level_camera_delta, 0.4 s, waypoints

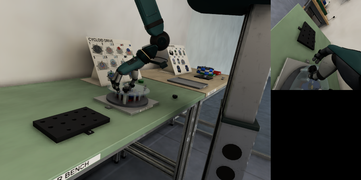R -24 207 728, -11 97 24, -91 0 -42, 38, tips 9 16 125, 24 69 125, 6 69 125. Base. Camera 297, 3 27 96, 99 -12 0

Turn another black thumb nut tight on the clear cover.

R530500500500499500489t508511499i500501501m500500500 B500500501
